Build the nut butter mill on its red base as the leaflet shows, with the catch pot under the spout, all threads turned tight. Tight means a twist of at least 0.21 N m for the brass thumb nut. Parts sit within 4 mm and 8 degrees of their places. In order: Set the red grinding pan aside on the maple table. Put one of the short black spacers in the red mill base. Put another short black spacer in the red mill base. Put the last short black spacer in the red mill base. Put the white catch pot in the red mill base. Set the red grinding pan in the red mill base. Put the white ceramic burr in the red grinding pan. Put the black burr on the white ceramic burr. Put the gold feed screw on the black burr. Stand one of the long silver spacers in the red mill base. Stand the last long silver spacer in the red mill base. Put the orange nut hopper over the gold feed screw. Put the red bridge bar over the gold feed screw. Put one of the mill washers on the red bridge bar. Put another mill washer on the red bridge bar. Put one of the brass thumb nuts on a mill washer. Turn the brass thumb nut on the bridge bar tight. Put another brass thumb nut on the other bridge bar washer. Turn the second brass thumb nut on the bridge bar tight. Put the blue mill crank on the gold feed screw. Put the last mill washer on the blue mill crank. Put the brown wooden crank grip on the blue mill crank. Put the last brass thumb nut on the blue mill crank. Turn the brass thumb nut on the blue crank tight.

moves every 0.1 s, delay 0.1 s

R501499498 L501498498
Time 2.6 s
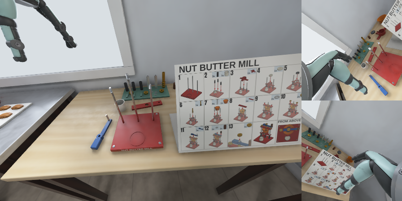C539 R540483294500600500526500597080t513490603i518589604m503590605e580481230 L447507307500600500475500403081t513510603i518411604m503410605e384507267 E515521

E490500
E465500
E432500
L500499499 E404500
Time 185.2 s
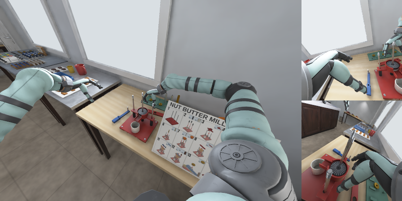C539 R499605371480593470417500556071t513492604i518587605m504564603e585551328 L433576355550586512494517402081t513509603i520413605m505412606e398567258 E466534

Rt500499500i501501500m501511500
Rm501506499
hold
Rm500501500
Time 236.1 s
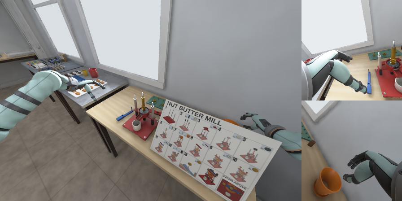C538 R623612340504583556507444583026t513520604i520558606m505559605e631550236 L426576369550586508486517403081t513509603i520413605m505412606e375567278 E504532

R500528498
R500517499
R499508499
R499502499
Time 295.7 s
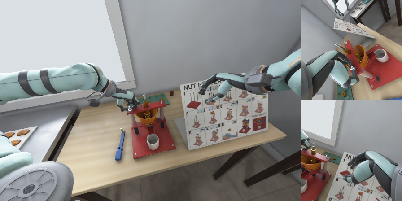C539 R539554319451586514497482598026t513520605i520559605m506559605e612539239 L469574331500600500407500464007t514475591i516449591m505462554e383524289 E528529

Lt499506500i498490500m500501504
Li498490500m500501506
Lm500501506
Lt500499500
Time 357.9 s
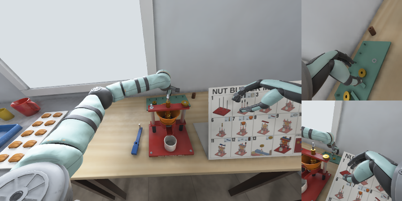C539 R559554307455586523516482597026t513520605i520559605m506559605e620537217 L519603385500600500465500406045t513490605i518431606m504432605e442557331 E528529

L499506500
L499501499
hold
hold
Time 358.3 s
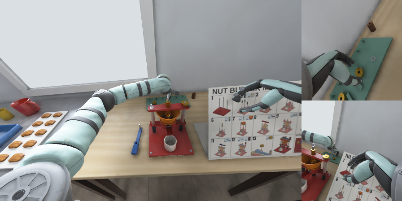C539 R559554307455586523516482597026t513520605i520559605m506559605e620537217 L519608386500600500466500406045t513490605i518431606m504432605e443560331 E528529

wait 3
L499498499
hold
L499498499
hold
hold
L498505500501500500500
L498512500
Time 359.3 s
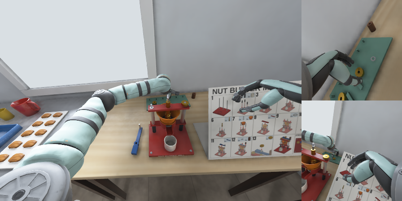C539 R559554307455586523516482597026t513520605i520559605m506559605e620537217 L518609386500600500466500406045t513490605i518431606m504432605e443560331 E528529

L499514500
L499511499
L499506499
hold
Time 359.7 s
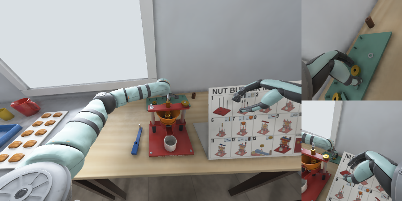C539 R559554307455586523516482597026t513520605i520559605m506559605e620537217 L518614386500600500466500406045t513490605i518431606m504432605e443563330 E528529

hold
hold
Lt500494500i500505500m500505500
hold
Lt500494500i500505500m500505500
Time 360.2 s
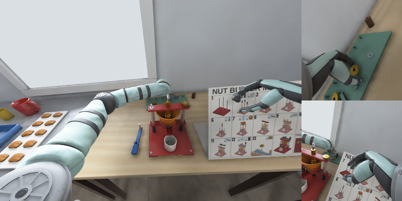C539 R559554307455586523516482597026t513520605i520559605m506559605e620537217 L518615386500600501466500406041t513487605i518433606m504434605e443563330 E528529

Lt500495500i500506500m500505500
Lt500496500i500506500m500505500
Lt500496500i500506500m500505500
Lt500496500i500506500m500505500
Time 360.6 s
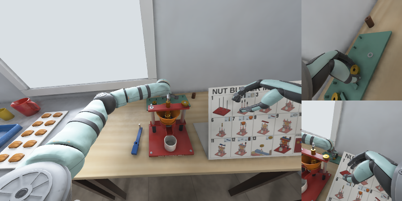C539 R559554307455586523516482597026t513520605i520559605m506559605e620537217 L518615386500600501466500406027t513481605i518441606m504441605e443563330 E528529

Lt500495500i500507500m500505500
Lt500500499i500501500m500505500
Lm500505500
Lt500497499i500505499m499500500
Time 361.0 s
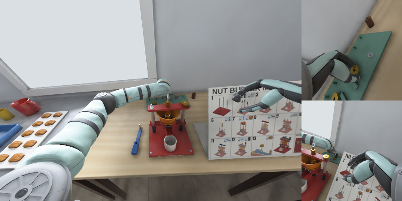C539 R559554307455586523516482597026t513520605i520559605m506559605e620537217 L518615387500600501466500406024t513481605i518443606m504445606e443563330 E528529

Lt501488498i500510498m500501499
Lt501481496i500514496m500503498
Lt502476493i499516494m500506497
L499495499t503478493
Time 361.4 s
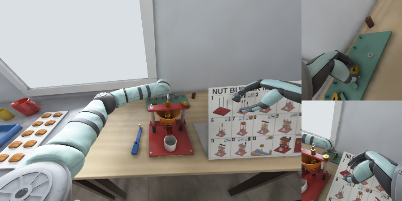C539 R559554307455586523516482597026t513520605i520559605m506559605e620537217 L518615386500600501466500406021t512479604i519445606m503446605e443563330 E528529

L499489499
L500484499
L500481499
L500484498
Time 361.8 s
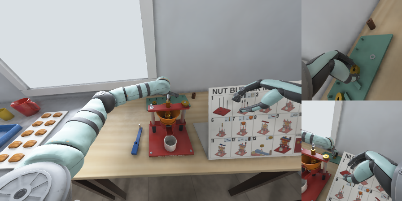C539 R559554307455586523516482597026t513520605i520559605m506559605e620537217 L518610387500600501466500406020t512478604i518445606m503447604e443562330 E528529

L500491498
L499497499
hold
hold
hold
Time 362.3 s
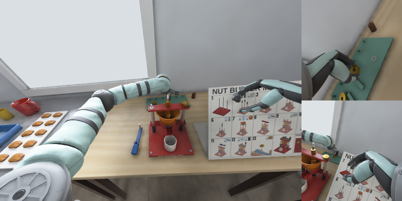C539 R559554307455586523516482597026t513520605i520559605m506559605e620537217 L518608386500600501466500406020t512478604i518444606m503447604e443560330 E528529

L497491494500501499500
L494483488500502499500e489489500
L491474482500504499500
L489467478500505499500
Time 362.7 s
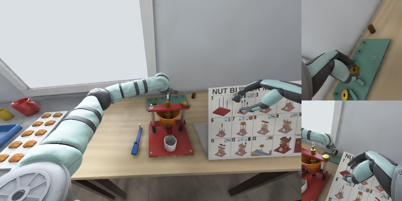C539 R559554307455586523516482597026t513520605i520559605m506559605e620537217 L516603383501600501464501407020t512478604i518444606m503447604e440558331 E528529

L487464473500505499500
L486462469499506499500
L485462467499507498500
L483464465500507498500
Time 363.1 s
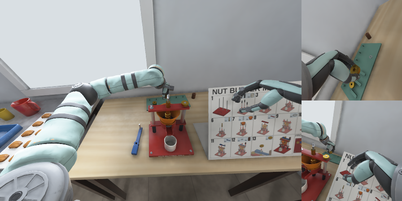C539 R559554307455586523516482597026t513520605i520559605m506559605e620537217 L511588372503600501456502410020t512478604i518444606m503447604e429550329 E528529

L482467462499507499500t505479494i499517494m501505499
L482469461499507499500
L481471460499506499500
L480473459499506499500
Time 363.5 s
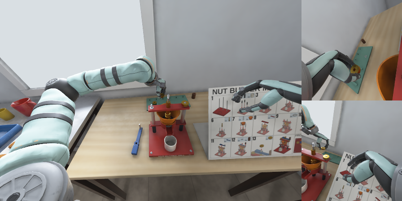C539 R559554307455586523516482597026t513520605i520559605m506559605e621537217 L503575356505600501447504415020t514479605i517445606m503447605e416542325 E528529

L481473459499507499500
L482474460499507499500t501478493m500504498
L483477463499506499500
L485481469499505499500
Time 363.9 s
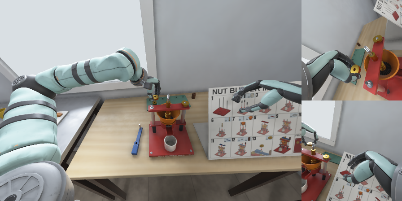C539 R559554307455586523516482597026t513520605i520559605m506559605e621537217 L494564337507600500439505421020t513479605i517445606m503448605e403533316 E528529

L491493479
L496505490499502500500
L499506497
hold
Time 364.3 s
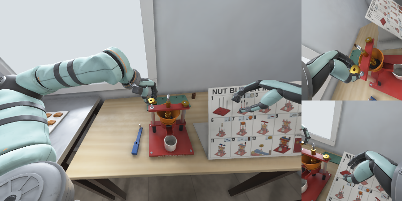C539 R559554307455586523516482597026t513520605i520559605m506559605e621537217 L492564332508600499436504423020t513479605i517444606m503447605e400531313 E528529

hold
hold
hold
L500499499500500502500
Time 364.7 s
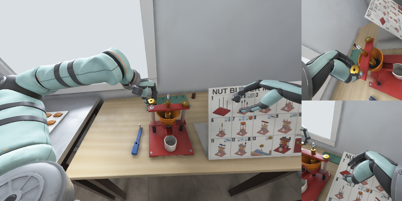C539 R559554307455586523516482597026t513520605i520559605m506559605e621537217 L492564332508600499436504423020t513479605i517444606m503447605e399531313 E528529

L500500499500500504500
L501500499500500503500
L500500499
L499501499
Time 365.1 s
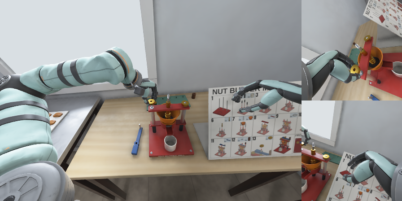C539 R559554307455586523516482597026t513520605i520559605m506559605e621537217 L492564332504600499436501423020t513479605i517444606m503447605e401531314 E528529

L499502499
L500503499
L500503499
hold
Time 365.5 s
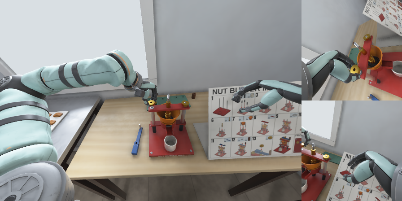C539 R559554307455586523516482597026t513520605i520559605m506559605e621537217 L492566332504600499436502423020t513479605i517444606m503447605e401532314 E528529

hold
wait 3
L500503499
L500507499
hold
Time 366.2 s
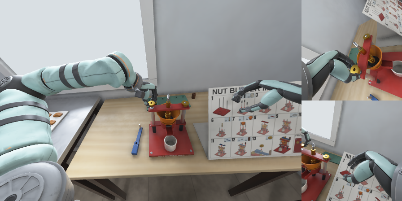C539 R559554307455586523516482597026t513520605i520559605m506559605e621537217 L492567332504600499436502423020t513479605i517444606m503447605e401533314 E528529

L500500498
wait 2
Lt501484495i500513496m500503499
Lt500494499i500505499m500501500
Lt500501500i500499500m500499500
Lt500501500m500499500
Lt500502500i500498500m500498500
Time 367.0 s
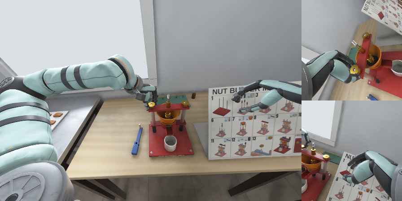C539 R559554307455586523516482597026t513520605i520559605m506559605e621537217 L492569332504600499436502423024t512480605i518443606m503446605e401533314 E528529

Lt500502500i500498500m500497500
Lt501505500i500494500m500493500
Lt501504500i500495499m501493500
Lt500502500i500497499
hold
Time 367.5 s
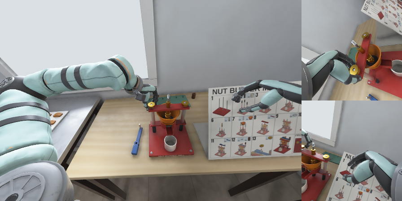C539 R559554307455586523516482597026t513520605i520559605m506559605e621537217 L492569332504600499436502423034t513485605i518437605m503438605e401533314 E528529

Lt500499500
Li500501500
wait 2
L490499500501500502500
L485500499501500503500
L502500488501500502500
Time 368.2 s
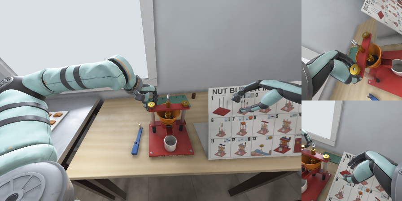C539 R559554307455586523516482597026t513520605i520559605m506559605e620537217 L489569332502600500436501423034t513484605i518437605m504438605e398532312 E528529

L522499478
L526498489500500501500i500505500
L517498506m500504500
L495498519
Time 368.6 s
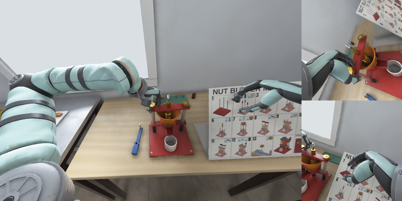C539 R559554307455586523516482597026t513520605i520559605m506559605e621537217 L496569327500600500436500423034t513484605i518438605m504436605e406533318 E528529

L475499522i500499500
L472499509i500499500
L482499492t495495499
L505499479
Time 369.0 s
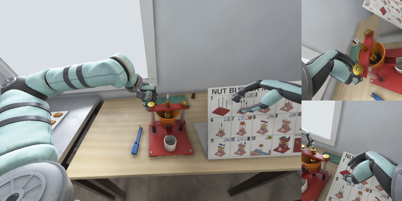C539 R559554307455586523516482597026t513520605i520559605m506559605e621537217 L489569334501600500436500423034t513485605i518438605m503438605e399533313 E528529

L525499475t500499500
L528499487i501505500
L518498505
L494497519i500501500
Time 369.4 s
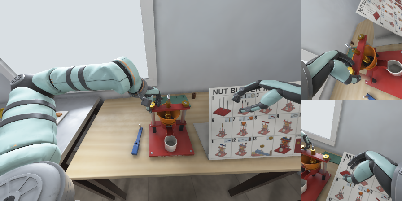C539 R559554307455586523516482597026t513520605i520559605m506559605e620537217 L496569327500600500436500423034t513483604i517437606m503437606e406533318 E528529

L474498522
L472499509
L483499493t494495500
L506499479t498498500
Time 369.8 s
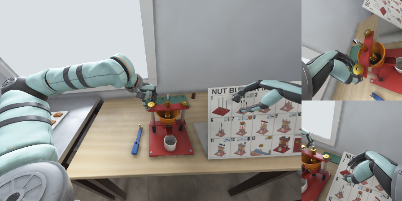C539 R559554307455586523516482597026t513520605i520559605m506559605e621537218 L489569334501600500436500423034t514485605i518438606m503438606e399533313 E528529

L525499475
L527499487
L517498505m501503499
L494498519
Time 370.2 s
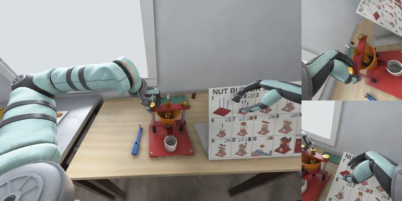C539 R559554307455586523516482597026t513520605i520559605m506559605e620537217 L496569328500600500436500423033t512483605i517438606m503437606e407534319 E528529

L474499522
L472499509
L483499493t495495499
L506499479t499498499
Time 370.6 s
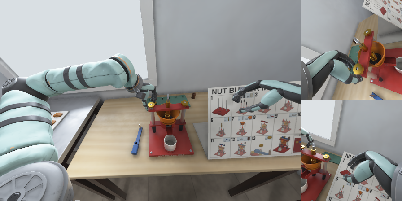C539 R559554307455586523516482597026t513520605i520559605m506559605e621537218 L490569335501600500436500423035t514485605i517438606m504438605e400534314 E528529

L525498474
L527498487
L517498505
L494498519
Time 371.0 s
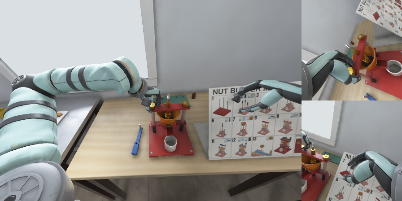C539 R559554307455586523516482597026t513520605i520559605m506559605e620537217 L496569328500600500436500423033t512483604i517438606m503437605e407534319 E528529

L474499523
L472499509
L483499492t495495500
L506499479t498498500
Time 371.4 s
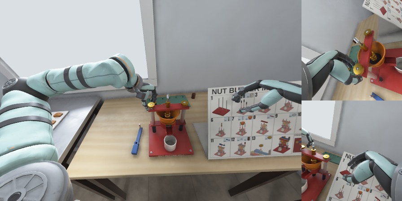C539 R559554307455586523516482597026t513520605i520559605m506559605e621537218 L489569334501600500436500423034t513484604i517438606m504438605e399534313 E528529

L525498475
L527498488t501500500
L517498505t501500500
L494498518
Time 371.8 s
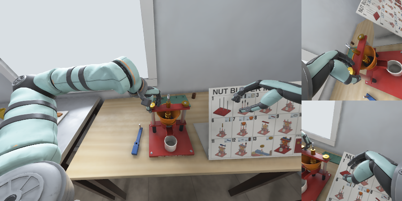C539 R559554307455586523516482597026t513520605i520559605m506559605e620537217 L496569327500600500436500423034t512483604i517437606m503437605e406534318 E528529

L475498522
L472499509t498500500
L482499493t495496500
L506499479t498498500
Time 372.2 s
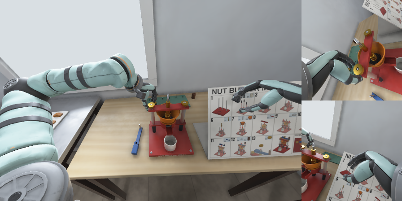C539 R559554307455586523516482597026t513520605i520559605m506559605e621537218 L490569334501600500436500423035t514485605i517438606m504438605e400534315 E528529

L525498475
L527499488
L518498505
L494498518
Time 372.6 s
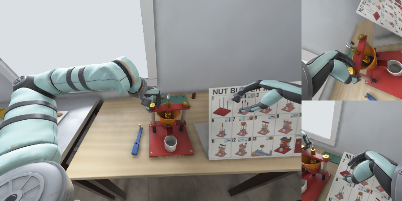C539 R559554307455586523516482597026t513520605i520559605m506559605e620537217 L495569327500600500436500423034t512484605i517437606m503437605e406534318 E528529

L474499522
L472499509
L483499493
L506499479
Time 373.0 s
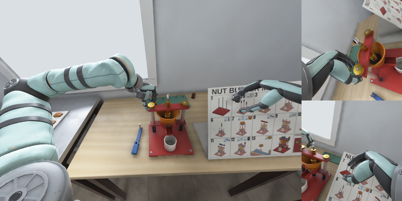C539 R559554307455586523516482597026t513520605i520559605m506559605e621537218 L490569334500600500436500423035t513485605i517438606m504438605e400535315 E528529

L525498475
L527498487
L517498505
L494498519
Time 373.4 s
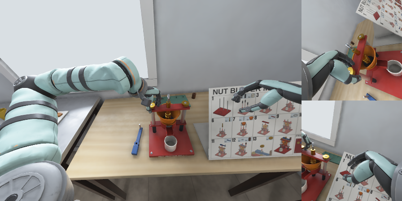C539 R559554307455586523516482597026t513520605i520559605m506559605e620537217 L496569328500600500436500423034t512484605i517438606m503437605e407535319 E528529

L475499522
L472499509
L482499493
L506499479
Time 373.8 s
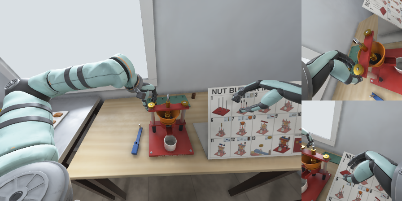C539 R559554307455586523516482597026t513520605i520559605m506559605e621537218 L490569334500600500436500423035t513485605i517438606m504438605e400535315 E528529

L525498475
L527498487
L517498505
L495498519
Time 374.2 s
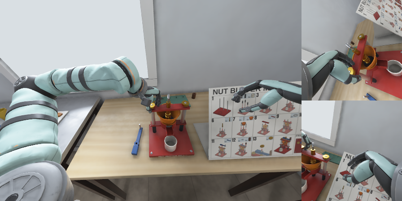C539 R559554307455586523516482597026t513520605i520559605m506559605e620537217 L495569327500600500436500423034t512484605i517437606m503437605e406535318 E528529

L476499522
L482499507
L498500492t495495499
L505500489
